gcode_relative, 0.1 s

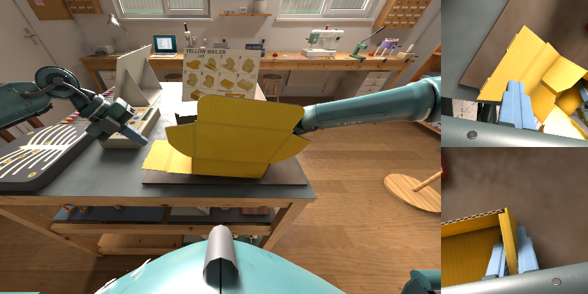R 523 -135 40, 51 13 -85, 2 -99 -14, 9. L 460 238 120, 11 -52 -85, 37 -77 52, 0. Base. Head 0 42. Camera 113 0 408, 74 0 -67, 0 -100 0

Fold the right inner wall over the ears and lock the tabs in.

T1 G91 G1 X-0.2 Y-2.3 Z-0.3 A0.4 B0.2 C-0.2 S0.2
T2 G91 G1 X-0.4 Y10.8 Z-15.6 A-2.6 B-2.5 C-6.9 S0.3
